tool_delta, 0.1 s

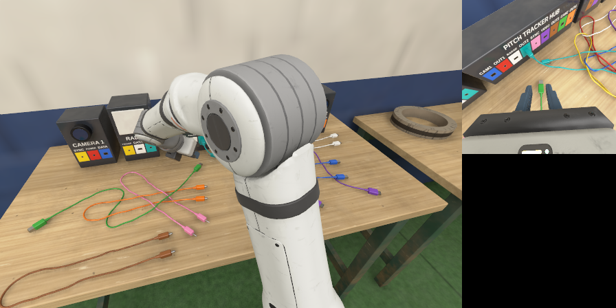R -131 443 574, 24 78 57, 92 0 -39, 28. Base. Head -12 38. Camera 529, 0 61 79, 100 0 0

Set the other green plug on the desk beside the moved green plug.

R493502530496500505500 B500500500 E500500
